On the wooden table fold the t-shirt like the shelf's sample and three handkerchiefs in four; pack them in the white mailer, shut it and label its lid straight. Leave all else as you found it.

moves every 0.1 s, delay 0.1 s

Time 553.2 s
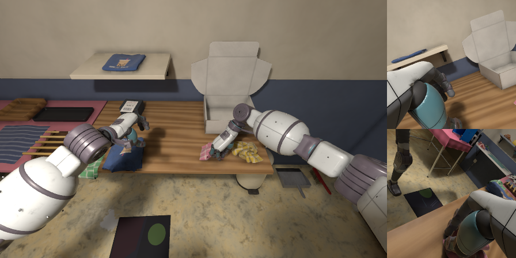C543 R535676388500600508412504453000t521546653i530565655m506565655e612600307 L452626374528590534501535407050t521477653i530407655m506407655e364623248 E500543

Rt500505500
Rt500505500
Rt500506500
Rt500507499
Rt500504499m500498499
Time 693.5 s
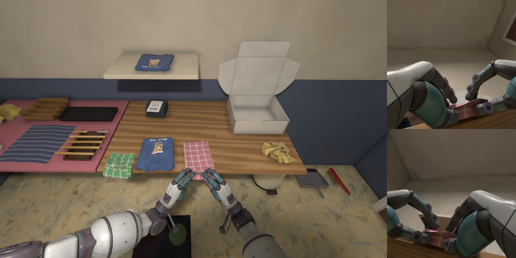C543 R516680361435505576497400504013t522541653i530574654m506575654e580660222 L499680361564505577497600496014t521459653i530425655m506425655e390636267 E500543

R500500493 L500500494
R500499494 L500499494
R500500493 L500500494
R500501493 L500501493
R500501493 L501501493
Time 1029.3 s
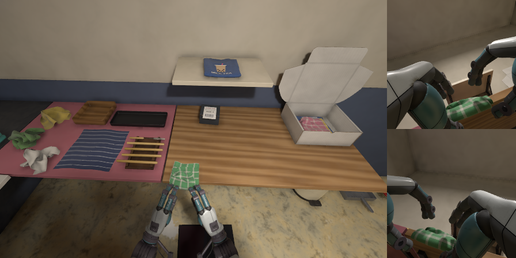C543 R502685341453505588498400504065t521515653i530601654m505601654e567661200 L481685342540505592498600495066t521485653i530399655m506399655e426659197 E500543

R500500501
hold
hold
hold
R499500501 L500501502
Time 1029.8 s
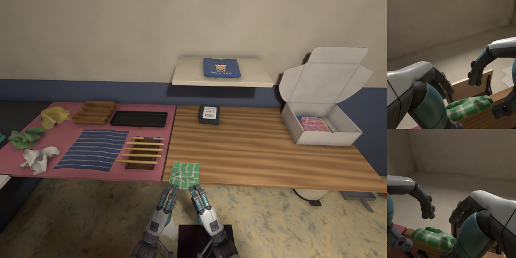C543 R502685341453505588498400505065t521515653i530601654m505601654e567661200 L481685342540505592498600495066t521485653i530399655m506399655e426659197 E500543

R499500503 L500501504
R498501506 L499500507
R497501507 L499500508500501499500
R497501508 L499501509
R497501508500501500500 L499501509
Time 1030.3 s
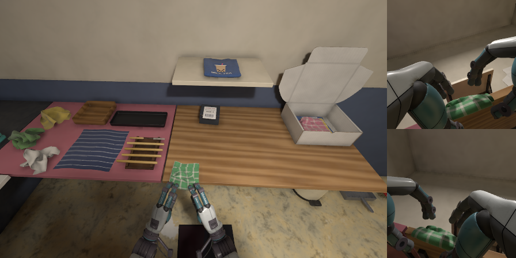C543 R501685344453505588498400505065t521515653i530601654m505601654e565662203 L481685345541505591498600495066t521485653i530399655m506399655e426660201 E500543

R497500508 L499500509
R498500508 L499500509
R499500508 L499500509
R500500508 L500499509
R500499509 L500499509
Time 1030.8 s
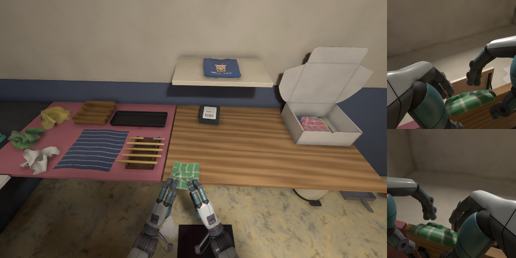C543 R500685348453505588498400504065t521515653i530601654m505601654e564662207 L481685350541505591498600495066t521485653i530399655m506399655e426660205 E500543

R500499509 L500499508
R500499509 L500499508
R500498508 L500498508
R501496506 L500496506
R500494503 L500494503
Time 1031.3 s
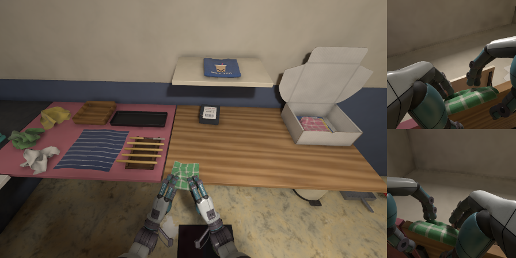C543 R500684353453505588498400504065t521515653i530601654m505601654e564662210 L481684354541505591498600495066t521485653i530399655m506399655e426661208 E500543

R500493500 L500493500
R500493497 L500493497
R500494494 L500494495
R500496493 L500495493
R500495492 L500496493
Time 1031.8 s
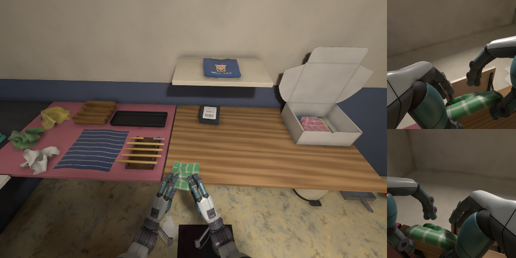C543 R500681351454505588498400505065t521515653i530601654m505601654e564662208 L481681353541505591498600495066t521485653i530399655m506399655e426660206 E500543

R500494493 L500495493
R500493495 L500493494
R500493496 L500492495
R500493496 L500492496501500500500
R500492496 L500493496
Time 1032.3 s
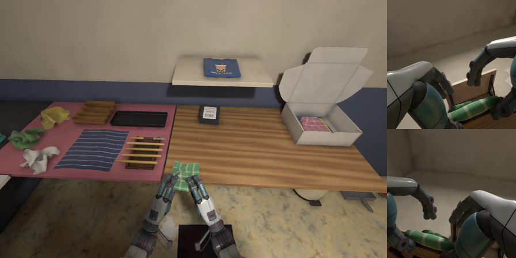C543 R500678348454505588498400505065t521515653i530601654m505601654e565662203 L481677350541505591498600495066t521485653i530399655m506399655e424659202 E500543

R499491497 L500492497
R499491498 L500491498
R500491499 L500491499
R500492499 L500491499
R500493499 L500493499
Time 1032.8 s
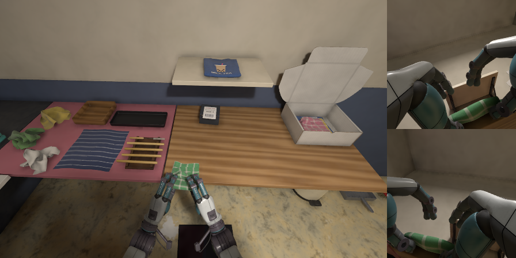C543 R500673347454505588498400505065t521515653i530601654m505601654e566661201 L481673349541505591498600496066t521485653i530399655m506399655e423659199 E500543

R500495499 L500495499
hold
hold
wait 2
R500501501t500505500i500496500m500497500 L500501501t500495500i500503500m500504500
R500502502t500507500i500495500m500495500 L500502502499499500500t500493500i500505500m500505500
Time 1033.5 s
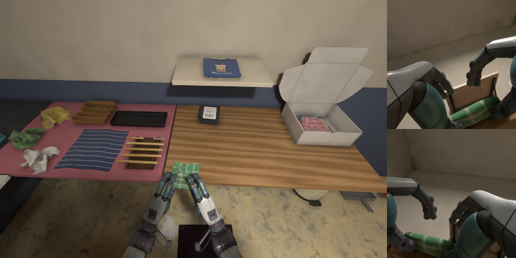C543 R500672347454505588498400504065t521515653i530601654m505601654e567661201 L481672348541505591498600496066t521485653i530399655m506399655e423659199 E500543

R500503502500499500500i500495500 L500503502m500505500
R500503502t500504500i500495500m500495500 L500503502t500496500i500505500m500505500
R500503502t500503500i500495500m500496500 L500503502t500497500i500506500m500505500
R500503503t500503500m500496500 L500503502t500497500i500506500m500505500
R500503502t500503500i500496500m500496500 L500503501t500497500i500506500m500505500
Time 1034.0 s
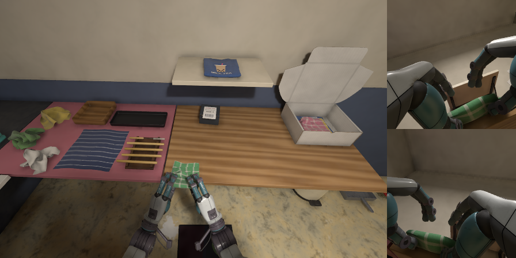C543 R500673348453505588498400504050t522523653i530593654m505594654e567661203 L481673349540505592498600495050t522477653i530407655m506407655e424659200 E500543

R500503501t500503500i500496500m500496500 L500503501t500496500i500506500m500505500
R500503500t500503500i500496500m500496500 L500503500t500496500i500507500m500505500
R500503500t500503500i500496500m500496500 L500503500t500496500i500507500m500505500
R500503500t500503500i500496500m500496500 L500503500t500496500i500507500m500505500
R500503500t500504500i500496500m500496500 L500503500t500495500i500507500m500505500
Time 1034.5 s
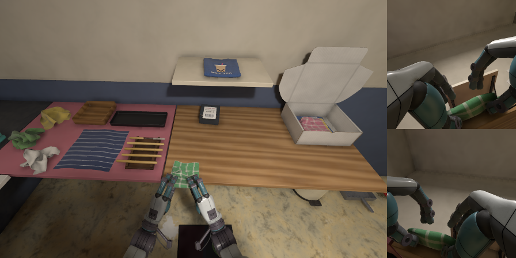C543 R500675348453505588498400504041t522527653i530587654m506588654e566661203 L481675350540505592498600495036t522472653i530417655m506414655e424659200 E500543

R500503500i500496500m500496500 L500503500t500495500i500507500m500505500
R500502500t500504500i500496500m500496500 L500503500t500495500i500507500m500505500
R500502500t500504500i500496500m500496500 L500503500t500495500i500507500m500505500
R500503500i500496500m500496500 L500503500t499495500i500507500m500505500
R500504500t499504500i500496500m500496500 L500503500t499495500i500507500m500505500
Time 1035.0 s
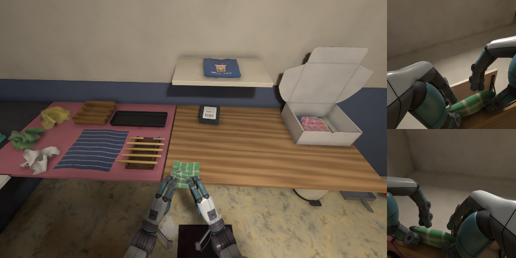C543 R500676348453505588498400504029t522532653i530581654m506582654e566662204 L481676350540505592498600495021t522465654i530427655m506422655e425659201 E500543

R500503500t499504500i500496500m500496500 L500503500t500494500i500507499m500506500
R500503500t500504500i500496500m500496500 L501503500t500494500i500508499m500506500
R500503500t500504500i500496500m500496500 L501503500t500494500i500507499m500506500
Rt500504500i500496500m500496500 L500503500t500494500m500506500
R500501500t500504500i500496500m500496500 Lt500494500m500506500
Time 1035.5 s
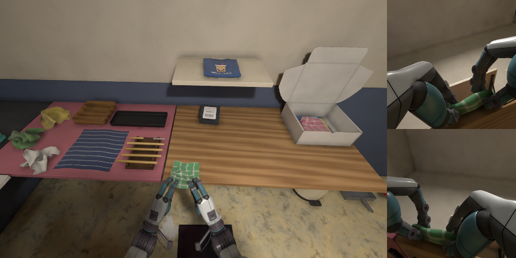C543 R500678348453505588498400504018t522537653i530575654m506576654e566662204 L481678350540505592498600495004t521458654i530437655m506430655e425660201 E500543

Rt500504500i500495500m500496500 L500501500t500493499i500503499m500506499
Rt500504500i500495500m500496500 L500501500t500497499i500502499m500506499
Rt500504500i500495500m500496500 Lt500493498i499505498m500502499
Rt500504500i500495500m500495500 Lt501488496i499509497m500502498
Rt500504500i500495500m500495500 Lt501482495i499512496m501503498
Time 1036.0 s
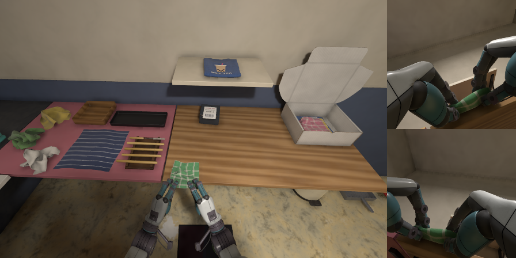C543 R500678348453505588498400504006t522543653i530568655m506570654e566662204 L481678350540505592498600495000t521457654i530436655m506436655e425660202 E500543

Rt500504500i500495500m500495500 Lt502481494i499513495m501505497
Rt500505500i500494499m500495500
Rt500506500m500495500
Rt500503499i500497499m500499500 Lm500504498
Rt501510497i499493498m501497498
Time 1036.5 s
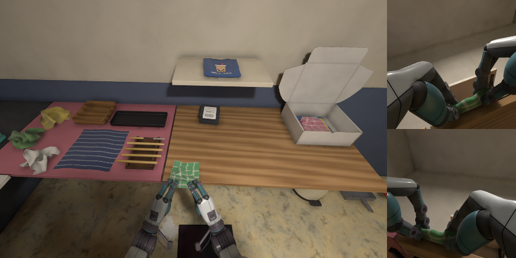C543 R500678348453505588498400504000t521544655i530564655m505564655e566662204 L481678350540505592498600495000t521456654i529436655m506436654e425660202 E500543

Rt501516495i499489496m501495497
Rt502519494i499487495m501494497
hold
hold
R500495501499501500500 L500495501499500501500
R500489503496501500500 L500489503497500501500
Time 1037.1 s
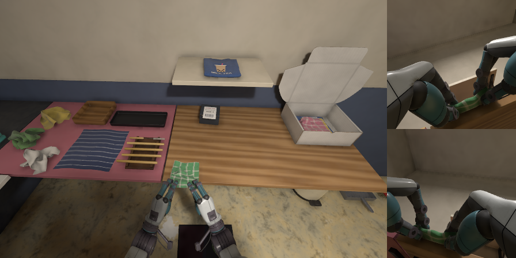C543 R500678348453505588498400505000t521544654i530563655m506564655e566662204 L481678350540506592498600495000t521456654i529436655m506436654e425659201 E500543

R500482506491500500500 L500480505492500500500
R501477508487500501500 L500476507487500500500
R501474510485500501500 L501473508485500500500
R501475511484500500500 L500474510484500501500
R502475513485500500500 L500475512485500501500
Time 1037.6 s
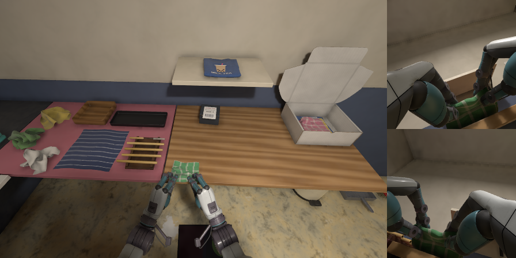C543 R500668353453522585498403524000t521544654i530563655m506564655e570660199 L481668353540523589497597476000t521456654i529436655m506436654e420657196 E500543

R502476514486501501500 L501475514486500500500
R502477516486501501500 L501476516486499500500
R502477517486500500500 L501476517486499500500
R503477517486500500500 L502477517486500500500
R503478517486500500500 L502478517486500501500
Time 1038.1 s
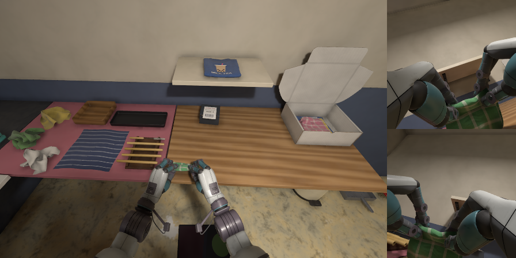C543 R502657360453543577499413549000t521545654i530563655m506564655e574661204 L482657361540546580497587452000t521456654i529436655m506436654e418658200 E500543

R502478517487500501500 L502478517487500501500
R502478517488500500500 L502478517488499500500
R503479517489500500500 L502478518488499500500
R504479518489500500500 L503478518488500500500
R504479518488500500500 L503478518489500500500
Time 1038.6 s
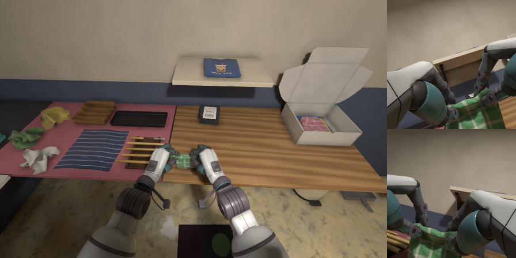C543 R503646369452559565500426567000t521545654i530563655m506564655e577661217 L483646369539563567496574433000t521456654i529436655m506436654e418659214 E500543

R503479519488500500500 L503479518489500501500
R504479518490501500500 L503480517490500501500
R504480518493500500500 L504479517492500500500
R505480517495500500500 L504480517494500500500
R506480518496500500500 L505480518496500500500
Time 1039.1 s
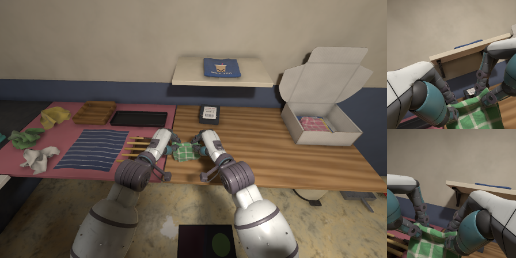C543 R505636378452569554500439579000t521545654i530563655m506564655e579660234 L485636378539574555495561421000t521456654i529436655m506436654e420659233 E500543

R505480518496500500500 L505481518496500500500
R505481518496500500500 L505481518496500500500
R505481518496500500500 L505480518496500500500
R506481518496500500500 L505481517496499500500
R506481518496500500500 L505480517496499500500
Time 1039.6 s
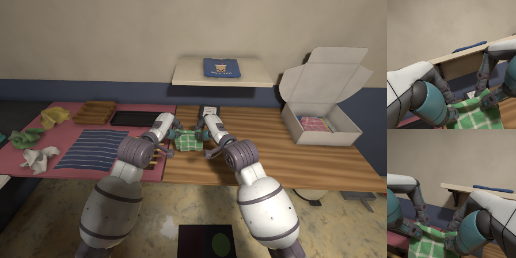C543 R507626387452573549500445583000t521545654i530563655m506564655e580656250 L488626387539578549495555417000t521456654i529436655m506436654e424656250 E500543

R506482517496500500500e505490528 L505481517496500500500
R504485514497500500500e504491523 L504484515
R503488510498500500500e502493517 L502489511498500500500
R501494505e500497509 L501495505
Re500499503
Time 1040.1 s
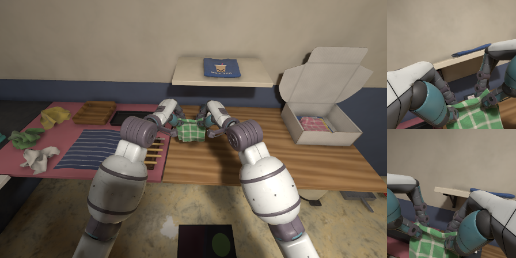C543 R509619394451575544500449586000t521545654i530563655m506564655e581652260 L490619394539580545495551414000t521456654i529436655m506436654e426653261 E500543

L500500499
R500500499500501500500
hold
hold
hold
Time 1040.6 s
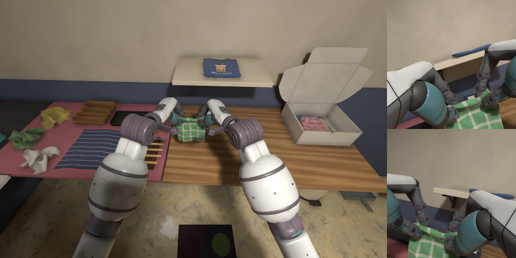C543 R509619394452575545501449586000t521545654i530563655m506564655e581653260 L490618394538580545495551414000t521456654i529436655m506436654e427653261 E500543

hold
hold
hold
hold
hold
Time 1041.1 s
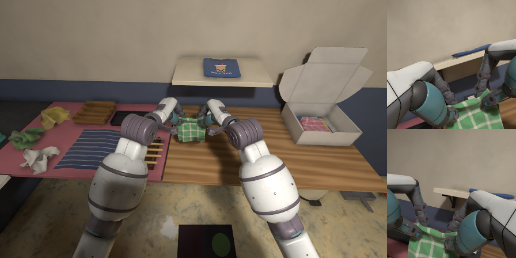C543 R509619394452575545501449586000t521545654i530563655m506564655e581653260 L490618394538580545495551414000t521456654i529436655m506436654e427653261 E500543

hold
B500499500
B500497500
B500495500
B500493500
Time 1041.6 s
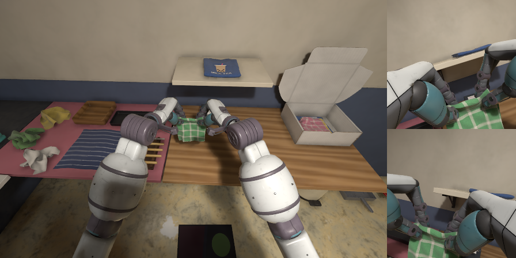C543 R510619394452575545501449586000t521545654i530563655m506564655e581653260 L490619394539580545496551414000t521456654i529436655m506436654e427653261 E500543

B500491500
B500489500
B500487499
B500485499
B499483499
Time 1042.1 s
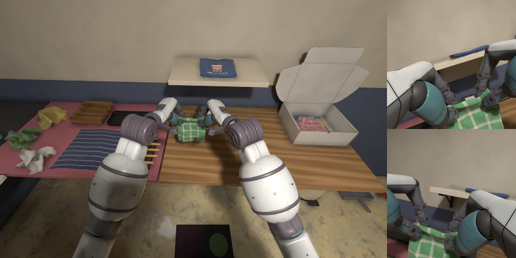C543 R510619394452575545501449586000t521545654i530563655m506564655e582653260 L490619394539580545496551414000t521456654i529436655m506436654e428653261 E500543

B499481500
B500479500
B500478500
R501500501 B500476499
B500474499
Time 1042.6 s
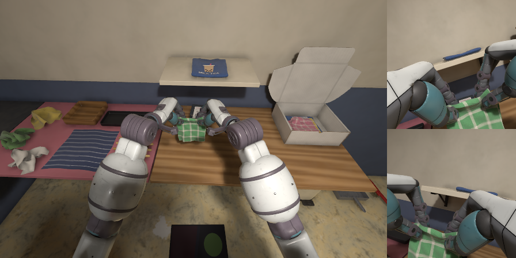C543 R509619394452575545501449586000t521545654i530563655m506564655e582653260 L490618394538580545496551414000t521456654i529436655m506436654e428653261 E500543

B500472499
B499471500
B499469499
B499468499
B500467499
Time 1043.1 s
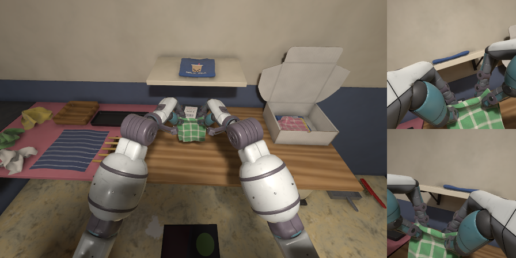C543 R510619394452575545501449586000t521545654i530563655m506564655e583653260 L490618394539580545496551414000t521456654i529436655m506436654e428653261 E500543

B500466500
B500464499
B499463499
B499462499
B499461499
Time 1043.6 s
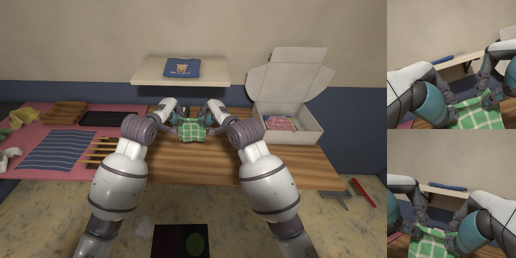C543 R510619394452575545501450586000t521545654i530563655m506564655e583653260 L490619394538580545496551414000t521456654i529436655m506436654e429653261 E500543

B500460499
B500460499
B499459499
B499459499
B499458499
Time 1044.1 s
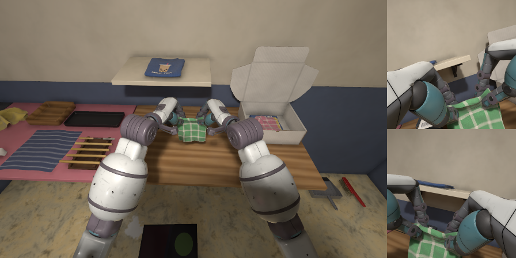C543 R510619394452575545501450586000t521545654i530563655m506564655e583653260 L490619394538580545496551414000t521456654i529436655m506436654e429653261 E500543

B500458499
B500458499
B499458499
B499457499
B499457499
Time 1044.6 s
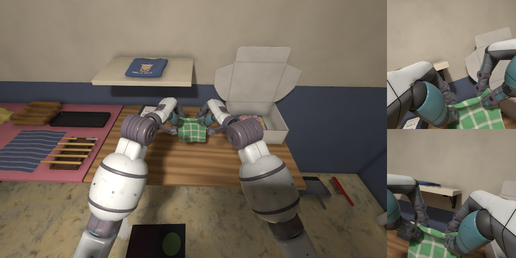C543 R510619394452575545501450586000t521545654i530563655m506564655e583653260 L490619394538580545496551414000t521456654i529436655m506436654e429653261 E500543

B499458499
B499458499
B500458499
B500459499
B500460499
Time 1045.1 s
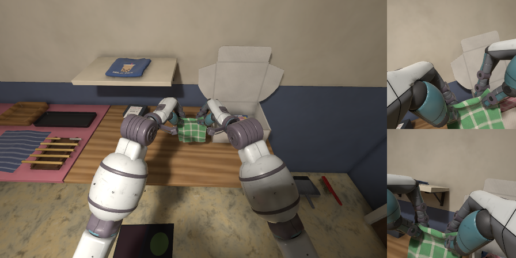C543 R510619394452575545501449586000t521545654i530563655m506564655e583653260 L490618394538580545496551414000t521456654i529436655m506436654e429653261 E500543

B499461499
B499461499
B499462499
B500463499
B500464499
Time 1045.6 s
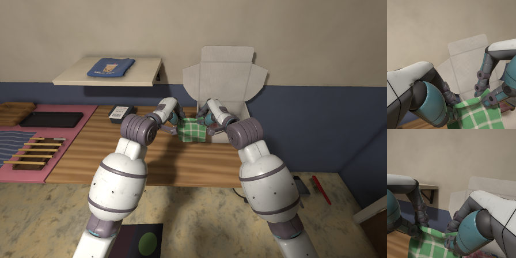C543 R510619394452575545501449586000t521545654i530563655m506564655e582653260 L490618394538580545495551414000t521456654i529436655m506436654e428653261 E500543

B500465499
B499466499
B499468499
B499469499
B500471500
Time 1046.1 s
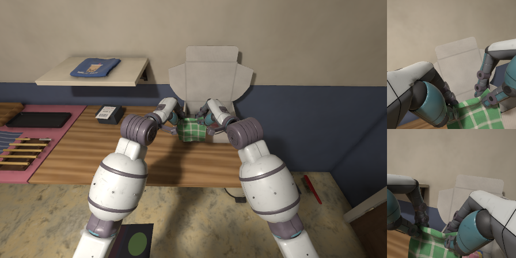C543 R509619394452575545501449586000t521545654i530563655m506564655e582653260 L490618394538580545495551414000t521456654i529436655m506436654e428653261 E500543

B500472500
B500474499
B500475499
B499477499
B499479500
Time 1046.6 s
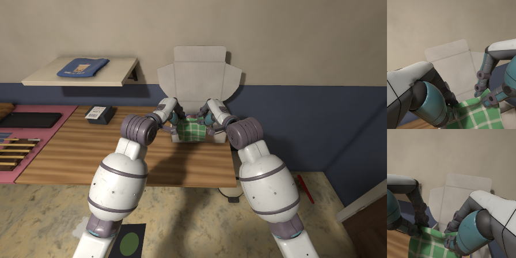C543 R509619394452575545501449586000t521545654i530563655m506564655e582653260 L490619394538580545495551414000t521456654i529436655m506436654e428653261 E500543

B500481500
B500483500
B500485499
B500486499
B500488500
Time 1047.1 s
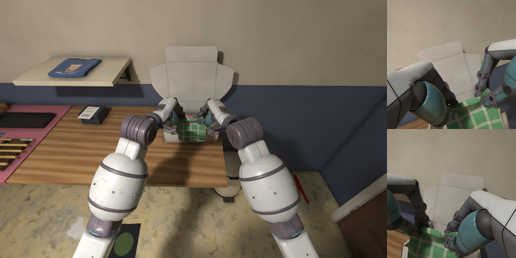C543 R510619394452575545501450586000t521545654i530563655m506564655e581653260 L490619394538580545495551414000t521456654i529436655m506436654e427653261 E500543

B500490500
B500493500
B500495500
B500497500
hold
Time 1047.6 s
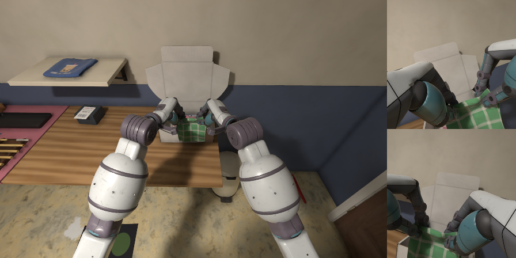C543 R510619394452575545501449586000t521545654i530563655m506564655e581653260 L490619394538580545495551414000t521456654i529436655m506436654e427653261 E500543

hold
hold
hold
hold
hold
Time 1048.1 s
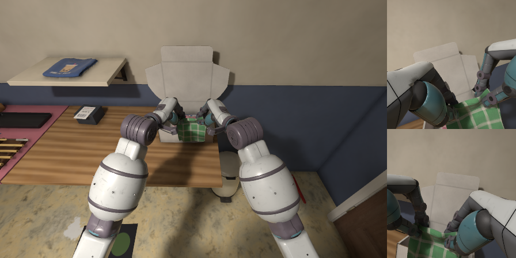C543 R510619394452575545501449586000t521545654i530563655m506564655e581653260 L490619394538580545496551414000t521456654i529436655m506436654e427653261 E500543

hold
R500499504 L500499504e495497505
R499497510 L499497510e489494510
R498495516501499499500 L497495516501499500500e484490516
R497495521 L497495520e488490517
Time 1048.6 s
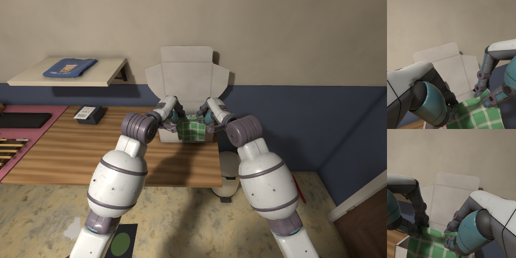C543 R509617398452575545500449586000t521545654i530563655m506564655e580651264 L489617398538580546496551414000t521456654i529436655m506436654e423651265 E500543

R498495522501499499500 L497495521501499500500e496492516
R498493522502499500500 L498493522502499500500
R499494522502500500500 L498493521
R498494522502500500500 L497493521502499500500
R497494522502499499500 L496494522
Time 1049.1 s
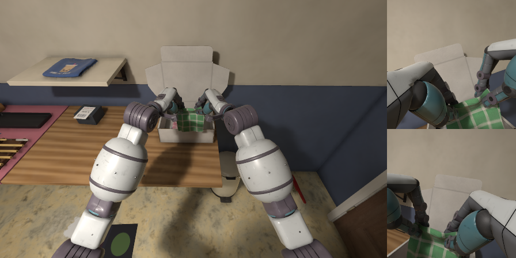C543 R508614409452575546499447585000t521545654i530563655m506564655e579647274 L488614409537579548497553415000t521456654i529436655m506436654e423647274 E500543

R498495522 L497495522502499500500
R499496523 L498496522
R499498522501500500500 L498498522
R499499522502500500500 L498499522502500499500
R498501523502500500500 L498500522
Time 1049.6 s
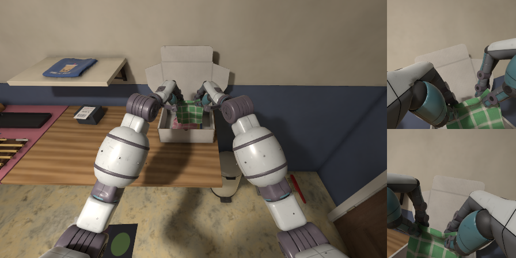C543 R507613421452574547497445584000t521545654i530563655m506563654e577642282 L487613421537578550498555416000t521456654i529436655m506436654e424643281 E500543

R498501523502500500500 L498501522502500500500
R498501523502500500500 L498500523
R499501522502501500500 L498502523502500500500
R499501522502501500500e504488515 L498501523
R499501523502500500500e513484518 L498501522502499500500
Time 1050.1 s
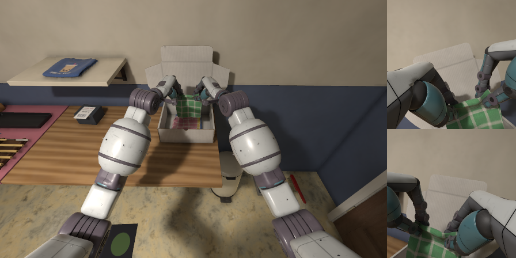C543 R506613433452572549498443582000t521545654i530563655m506564654e576637290 L486613433537577552498557418000t521456654i529436655m506436654e425638288 E500543

R500501523e509484517 L499500522
R500502522501500500500e500487515 L499502522501500500500
R499500523502500500500 L498501523502500500500
R498502523502500500500 L497502523502500500500
R499504522502500500500 L498505522502500500500
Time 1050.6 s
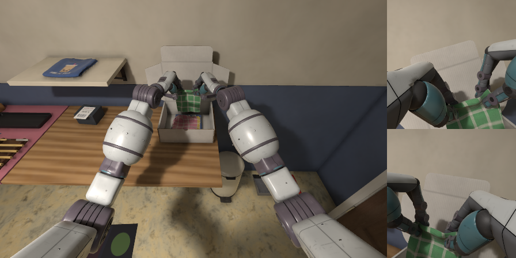C543 R505614446452571551497441580000t521545654i530563655m506563654e577630299 L485614445537575555498559420000t521456654i529436655m506436654e427633295 E500543

R500507521502501500500 L499505521502500500500e494488512
R500509520503501500500 L499509520502500500500e489487512
R500512519 L498510520503500500500e492488511
R500511520503500500500 L499512519503500500500e500491509
R501510520503500500500 L500511519503500500500e504491509
